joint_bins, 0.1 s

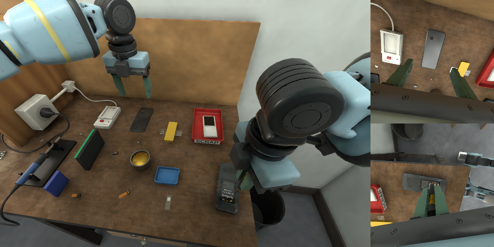R joints 129 31 -83 123 97 -95 -14, 405 -90 89, 0 1 -100, -96 -28 0, 12. L joints 136 30 -93 69 98 -95 39, 641 226 117, -1 -1 -100, 1 -100 1, 76. Torso joints 267. Base. Head 8 45. Camera 236 11 410, 70 10 -71, 14 -99 0

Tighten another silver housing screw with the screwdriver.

128 127 130 134 129 128 119 0 128 128 128 128 128 128 128 177 128 128 128 128 128 128
